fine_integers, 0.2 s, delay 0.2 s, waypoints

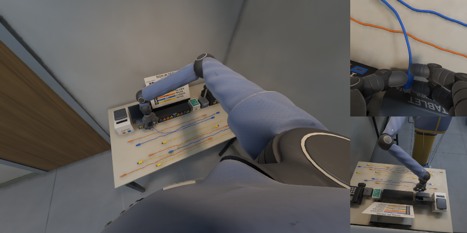R 744 -61 49, 6 -4 -100, -26 96 -5, 4, tips 0 -14 157, 15 11 160, -15 15 160. Base. Camera 127 -34 937, 56 -23 -79, -38 -92 0
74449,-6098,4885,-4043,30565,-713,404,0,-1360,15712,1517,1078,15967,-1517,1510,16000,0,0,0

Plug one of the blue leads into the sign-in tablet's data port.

74490,-6123,4331,-4043,30598,-733,0,0,52,14806,1517,-143,15179,-1517,93,15202,0,-1,-1
